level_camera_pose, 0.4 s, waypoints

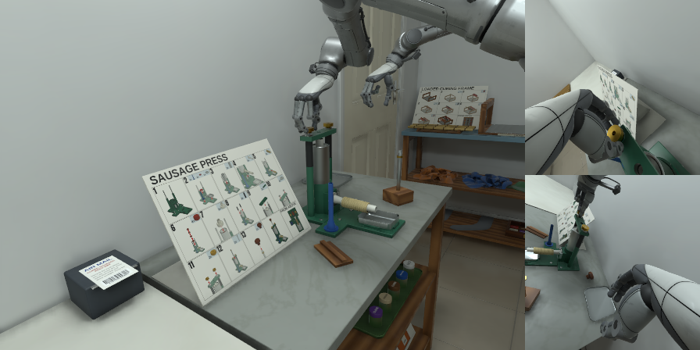R 431 149 1309, 0 100 0, -100 0 -8, 45, tips 14 20 134, 25 81 135, 7 81 135, -11 43 71. L 124 167 988, 0 100 0, 76 0 65, 28, tips 15 -28 134, 26 -73 136, 7 -72 136, -11 -44 71. Base. Camera 1202, -2 30 96, 100 7 0
R608537577500600500400500492045t500500500i500500500m500500500r500500500 L531542497500600500576500565028t500500500i500500500m500500500r500500500 B500500500

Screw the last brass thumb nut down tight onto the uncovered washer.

R608537577500600500400500492044 L531542497500600501580499559010t501492499i499507499m499506498r500500499
